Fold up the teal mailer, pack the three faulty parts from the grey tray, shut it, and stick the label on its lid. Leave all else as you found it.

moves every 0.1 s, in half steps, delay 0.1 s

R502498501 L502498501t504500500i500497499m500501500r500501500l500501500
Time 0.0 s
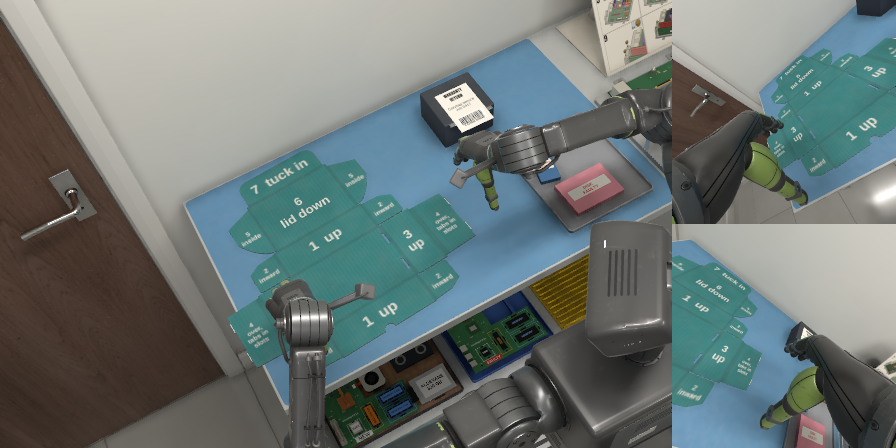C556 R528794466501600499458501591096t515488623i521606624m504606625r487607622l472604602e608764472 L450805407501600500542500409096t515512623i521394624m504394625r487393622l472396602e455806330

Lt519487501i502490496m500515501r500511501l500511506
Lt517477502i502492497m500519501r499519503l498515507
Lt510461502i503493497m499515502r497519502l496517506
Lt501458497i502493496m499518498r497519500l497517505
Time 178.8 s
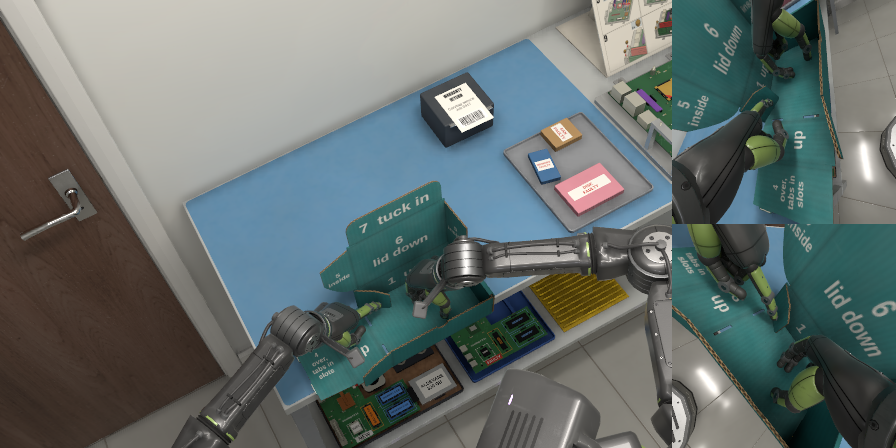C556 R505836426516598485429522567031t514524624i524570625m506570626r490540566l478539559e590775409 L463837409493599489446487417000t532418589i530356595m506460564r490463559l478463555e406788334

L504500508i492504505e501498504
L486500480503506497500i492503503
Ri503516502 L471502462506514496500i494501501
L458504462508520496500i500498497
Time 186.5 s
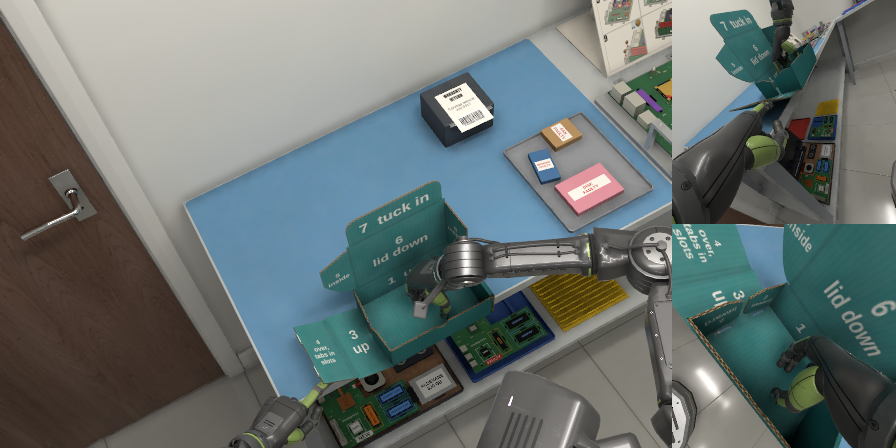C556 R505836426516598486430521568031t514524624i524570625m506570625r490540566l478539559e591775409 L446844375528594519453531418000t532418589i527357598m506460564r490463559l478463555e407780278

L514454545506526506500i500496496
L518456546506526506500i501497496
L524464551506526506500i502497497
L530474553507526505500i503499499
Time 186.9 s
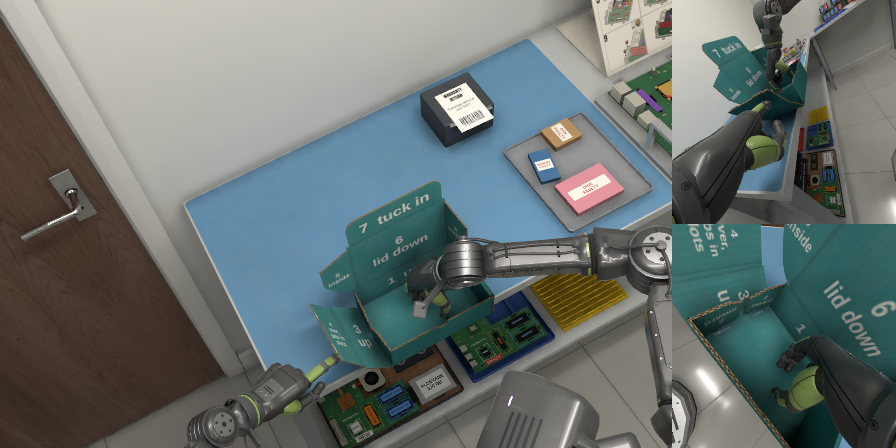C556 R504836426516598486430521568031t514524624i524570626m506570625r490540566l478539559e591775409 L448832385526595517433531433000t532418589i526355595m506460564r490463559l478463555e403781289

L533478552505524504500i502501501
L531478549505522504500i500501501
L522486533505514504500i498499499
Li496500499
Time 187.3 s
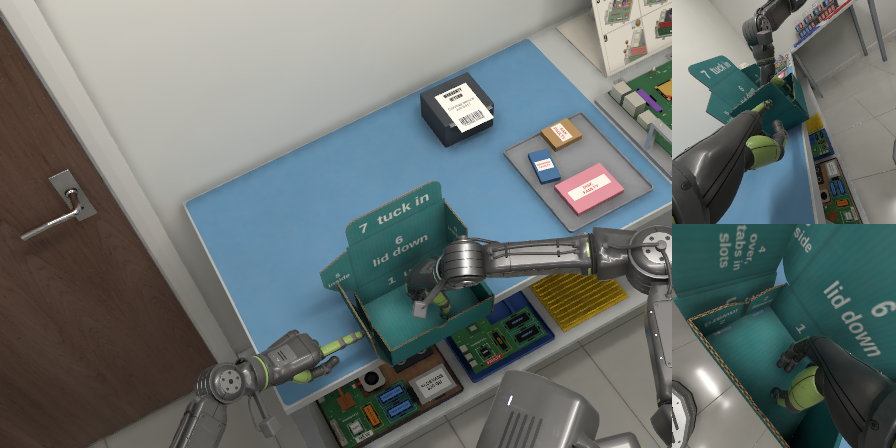C556 R504836426516598486429521568031t514524624i524570626m506570625r490540566l478539559e591775409 L455827396526595517421531448000t532418589i529356596m506460564r490463559l478463555e401781305

L502498501500500500500i495499498
Li495498497
Li497500499
Li500502501
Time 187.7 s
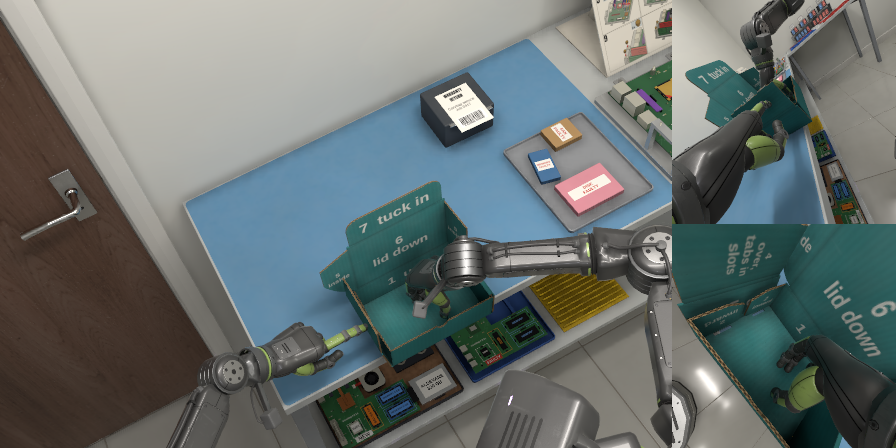C556 R504836426516598486429521568031t514524624i524570626m506570625r490540566l478539559e591775409 L455826397526595517419531450000t532418589i524355594m506460564r490463559l478463555e401781307

Ri502515501 Lt499504506i501506507m500501503
Lt497524525i501511513m499501520r500499501
Lt492555537i501523522m499478551r500499503l500499501
Lt487581528i500531523m500446556l501500501
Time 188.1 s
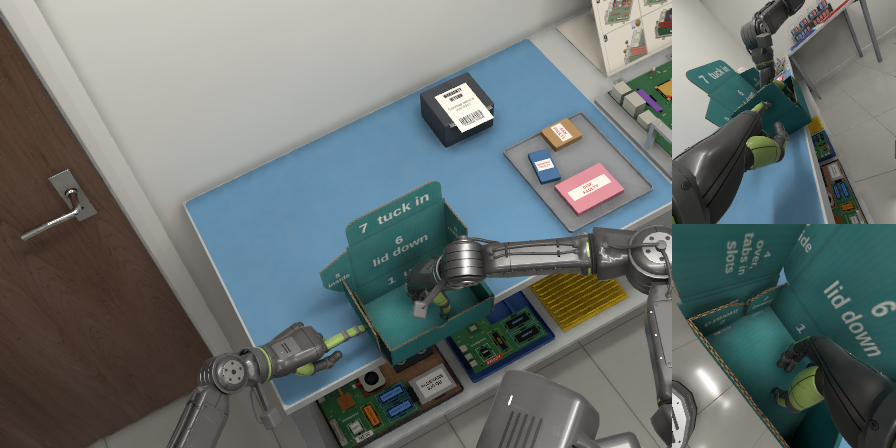C556 R504836426516598485429521568031t514524624i524570625m506570625r490540566l478539559e591775409 L455826397526595517419531450000t531420592i524358598m506461566r490463559l478463555e401781307

Lt486570510i500527516m501436537r500498505l501499504
Lm501454511r500499502l501500502
Lt495518496i500506502m501479500r500500502
Li500499500m501490499r500500502l500499501
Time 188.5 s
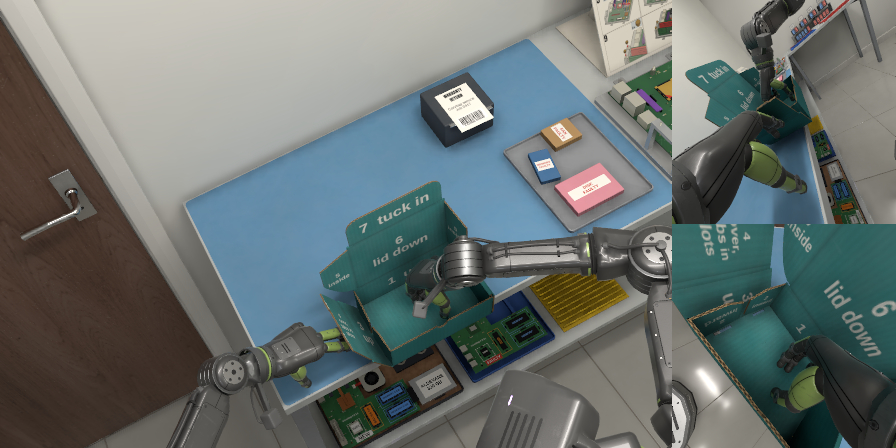C556 R504836426516598485429522567031t514524624i524570625m506570625r490540566l478539559e591775409 L455826397526595517419531450092t517505625i524396625m506401626r490461564l479462558e401781307

Lm501494499l500499502
L501498503t500493501i500501500m500502500r500499502
L502486507501508496500t500489501i500511500m500512500
L502472511505514493500t500486501m500512500
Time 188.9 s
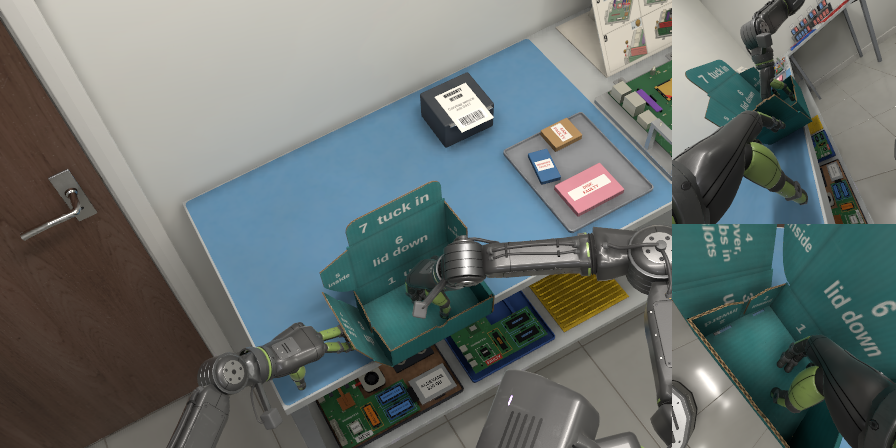C556 R504836426516598485429522567031t514524624i524570625m506570625r490540566l478539559e591775409 L455826397526595517419531450096t515510624i523398625m507393625r490461566l479461559e401781308

L509464516505510491500t500488500m500511500
L522462516505504491500t500489500i500508499m500512500
Ri503515502 L534464518505500491500t500487500i500511500m500512500
L540468518505500491500t500488500i500512500m500512500
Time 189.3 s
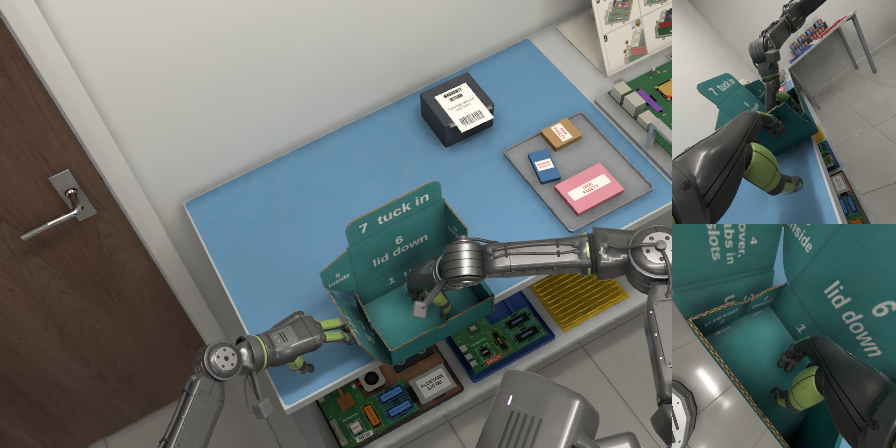C556 R504836426516598485429522567031t514524624i524570625m506570625r490540566l478539559e591775409 L458819400533593518418538457069t515494625i523410625m506410626r490460566l479461560e401781311

L540478520505500491500t500498500i500501500m500501500e499494521
L538490520505500491500t501485497i500507499m500507498r500499498l500499498e499496521
L538500520505500491500t502469492i499516498m500515496r500500497l501500497e501502522
Ri502515502 L536506519503500492500t504457484i498524495m499522493l501500497e502506524
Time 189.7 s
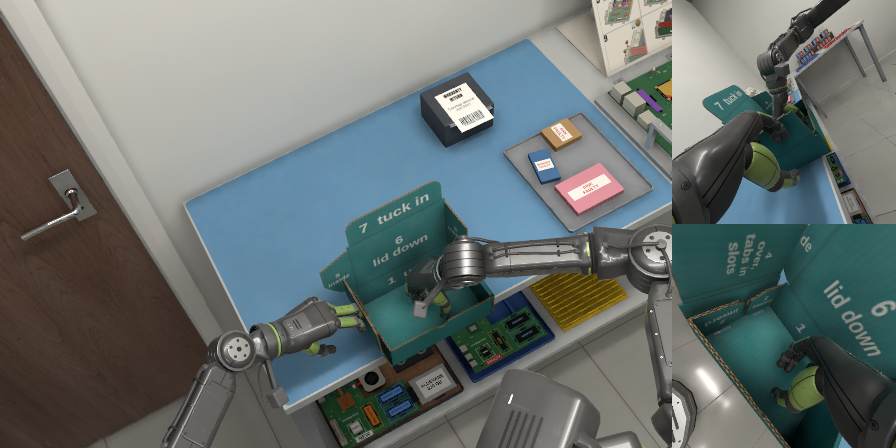C556 R505836426516598486429522568031t514524624i524570625m506570625r490540566l478539559e591774409 L466814404539589522421545458048t515483624i523419625m506420625r490460566l478461559e401780316

L536510519505500493500t499510502i501499501m500499502r500500501l500500502e502506524
L534516518505498493500m500489505l500500502
L529522514502500494500m501484505
L523522512502500494500i500496500m501489502l500500501
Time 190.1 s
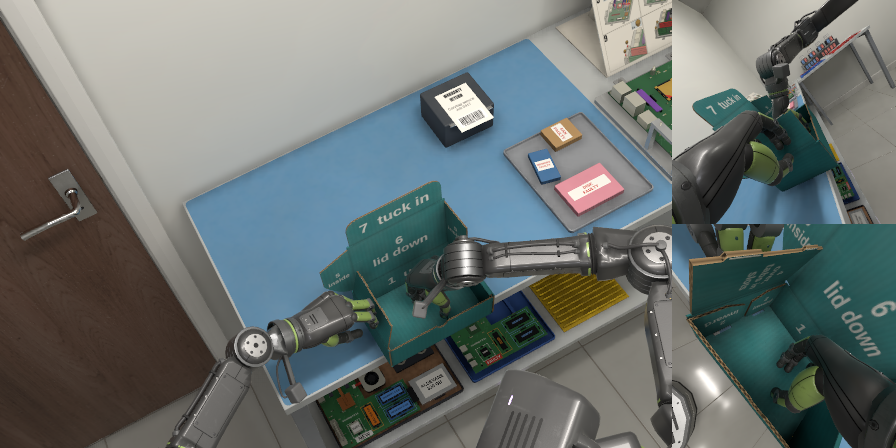C556 R504836426516598486429521568031t514524624i524570626m506570625r490540566l478539559e591775409 L474817408544586524424551460026t516470623i523429625m506430624r490460565l479461559e402781321

L519526511m500496500
L516526508i500497500
L513520507499500504500
L509516505497500509500i500497501e503508510
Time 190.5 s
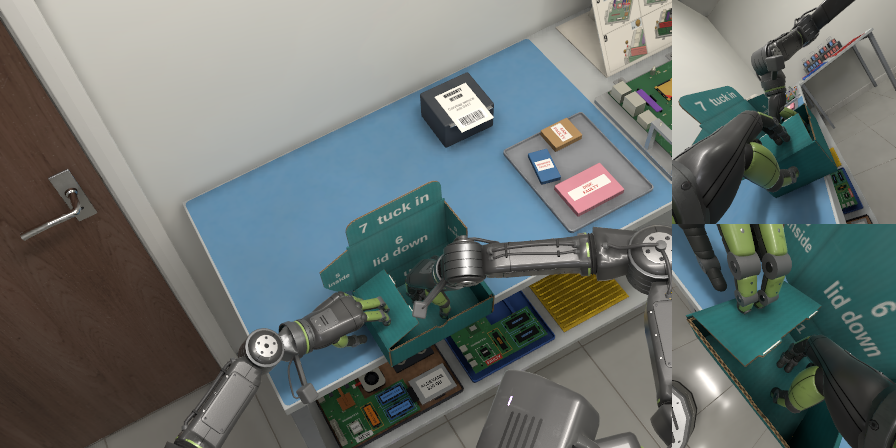C556 R504836426516598486429521568031t514524624i524570626m506570625r490540566l478539559e591775409 L478820410547584525426554460042t515481624i524426625m506423625r490460566l479461560e402784324

L509516505494500511500m500500501e504504514
L507516505492500512500i500500501e503492516
L505514504491500514500i500501500m500501501e503482520
L505512504492500516500i500502499m500502500e504480518
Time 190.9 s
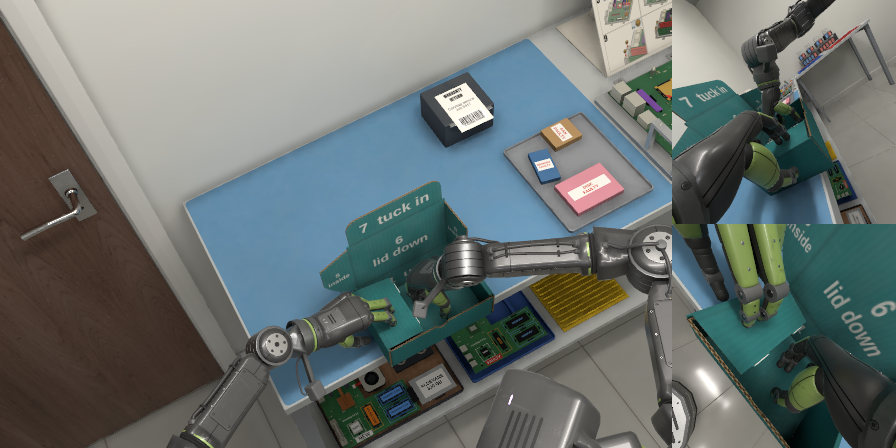C556 R504836426516598486429521568031t514524624i524570626m506570625r490540566l478539559e591775409 L480824411541588522422547458044t515482624i524423626m506422626r490460566l479461560e403784327

Ri502516501 L504508501494500511500
L502504501m500502500
Lm500503500
hold
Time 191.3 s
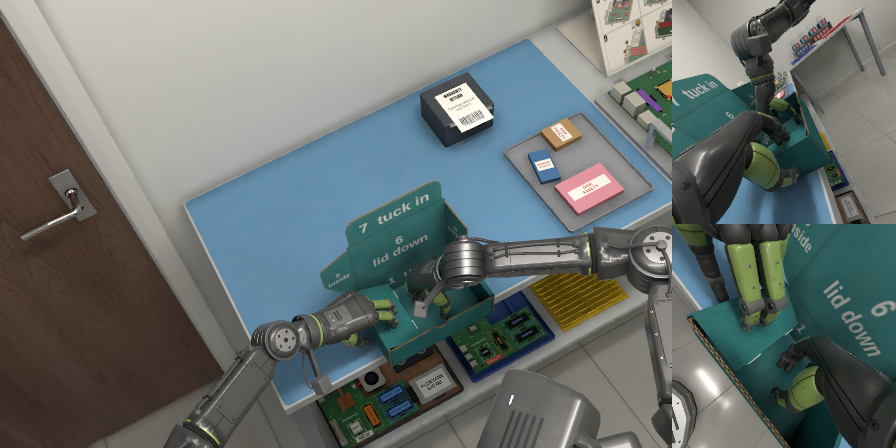C556 R505836426516598485429521567031t514524624i524570626m506570625r490540566l478539559e590775409 L480826411535592519419540457043t515482624i524425625m506423626r490460566l479461560e404781329

L500504500499500504500t500496500i500499500m500502499
L502506501501498515500m500501499
L504508501503494527500t500496500
L506512502507492534500t500496500m500501500
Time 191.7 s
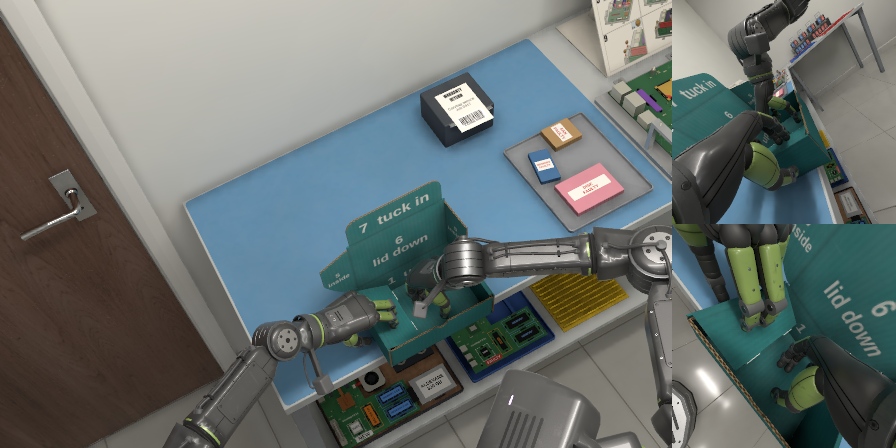C556 R504836426516598485429522567031t514524624i524570625m506570625r490540566l478539559e590775409 L480826411530593520418536456041t515479624i524424625m506423625r490460566l479461560e404780330

L507512505508494537500i500499500m500500501
L505512504506496536500t500497500
L503512503506496536500t500497500
L503512503506496536500t500497500i500500501
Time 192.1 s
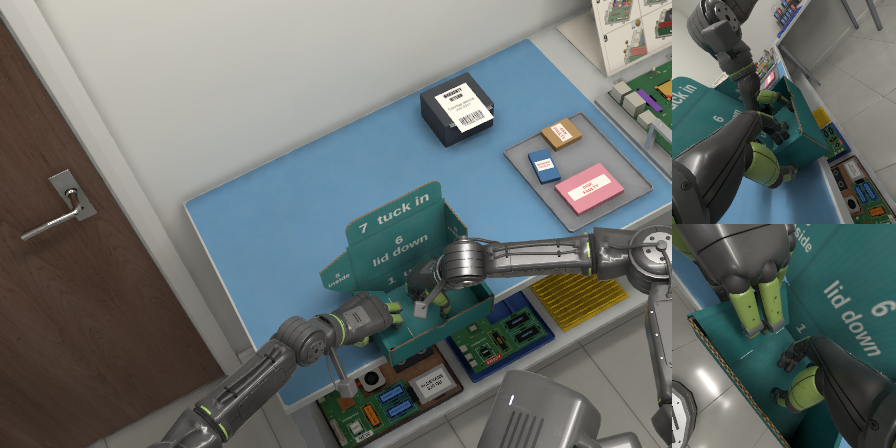C556 R505836426516598485429521567031t514524624i524570625m506570625r490540566l478539559e590775409 L480828412505596527413517454038t515475624i524422625m506422626r490460566l479461560e406772334

L501512503506498536500t500497500m500500499e520468534
Ri502515502 L499510502510500533500t500497500i500500501
L497508501514500526500t500497500i500501500
L496508499515500512500t500501500
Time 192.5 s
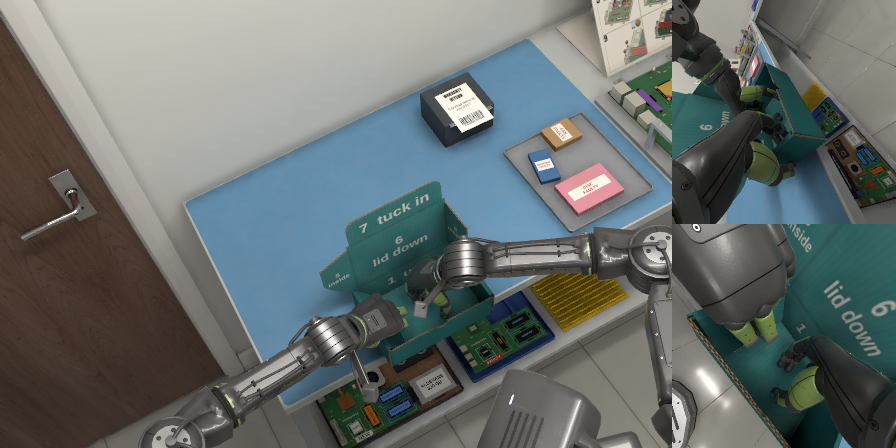C556 R505836426516598485429522567031t514524624i524570625m506570625r490540566l478539559e590775409 L479830412482593532412499453036t515472624i524420626m506422625r490460566l479461560e409766340

L494506498514500496500t500496499i499505499m500503500l500500499
Ri502514501 L492504497514500486500r500500499l500500498
L491504497511500481500m500503500r500500498
L492502499510500482500t500497499i500504499m500503499
